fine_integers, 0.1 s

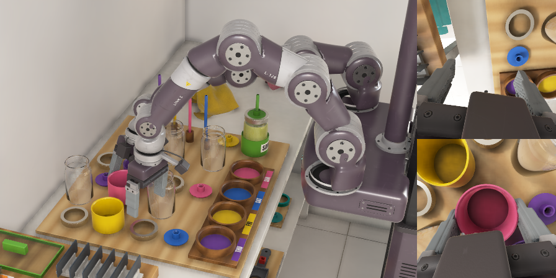R 635 82 79, 20 32 -93, 88 -48 2, 85. L 487 280 192, 6 1 -100, -29 -96 -3, 94. Base. Camera -24 1515 1211, 24 -81 -53, -96 -29 2
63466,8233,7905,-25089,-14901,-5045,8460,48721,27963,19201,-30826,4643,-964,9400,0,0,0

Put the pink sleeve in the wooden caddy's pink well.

63363,8212,13787,-25090,-14904,-5004,7671,52198,25842,17634,-30964,3700,-1436,9400,-13,-14,0
